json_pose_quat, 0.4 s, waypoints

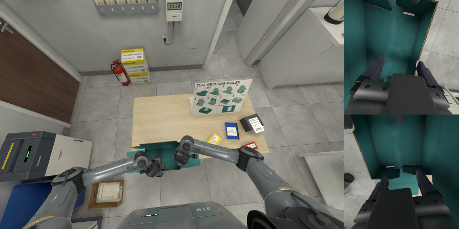R 223 -54 884, 1 0 -100, 99 10 1, 77. L 178 79 867, 0 -12 -99, -100 0 0, 90. Base. Camera 216 -5 1745, 36 -3 -93, -9 -100 0
{"right": {"position": [0.223, -0.054, 0.884], "rotation": [0.001, 0.669, 0.743, 0.004], "gripper": 0.077}, "left": {"position": [0.178, 0.079, 0.867], "rotation": [0.045, 0.707, -0.704, 0.043], "gripper": 0.090}, "base": [0.000, 0.000, 0.000]}

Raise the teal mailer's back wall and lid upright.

{"right": {"position": [0.221, -0.057, 0.877], "rotation": [0.001, 0.670, 0.742, 0.000], "gripper": 0.078}, "left": {"position": [0.176, 0.117, 0.909], "rotation": [0.000, 0.846, -0.533, -0.016], "gripper": 0.072}}
